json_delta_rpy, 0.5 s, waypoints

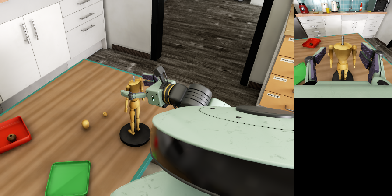R 670 1 244, 84 47 -28, 49 -87 0, 96. Base. Camera 2 191 741, 74 -26 -62, -32 -95 1

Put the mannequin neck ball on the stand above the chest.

{"arm": {"position": {"x": -40.6, "y": -37.1, "z": 8.9}, "rotation": {"roll": -1.7, "pitch": 2.7, "yaw": -0.1}}, "base": {"forward": 0.1, "left": -0.1, "turn_left": 0.0}}
